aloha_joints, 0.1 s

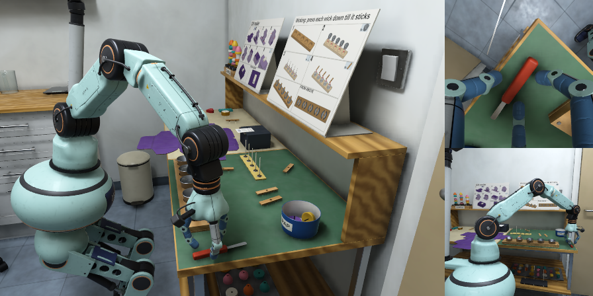R joints 55 43 71 10 58 -159, 332 -510 32, 0 -2 -100, -15 99 -2, 49, tips 0 -33 146, 28 16 147, -28 16 147. Torso joints 152. Base. Camera 249 -1063 503, 19 91 -38, 98 -21 -1
[0.966, 0.756, 1.245, 0.182, 1.017, -2.770, 0.34, 0.000, -0.033, 0.146, 0.028, 0.016, 0.147, -0.028, 0.016, 0.147, 0.152, 0.000, 0.000, 0.000]

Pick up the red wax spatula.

[0.964, 0.768, 1.251, 0.184, 0.999, -2.771, 0.22, 0.000, -0.029, 0.145, 0.023, 0.013, 0.145, -0.023, 0.013, 0.145, 0.152, 0.000, 0.000, 0.000]
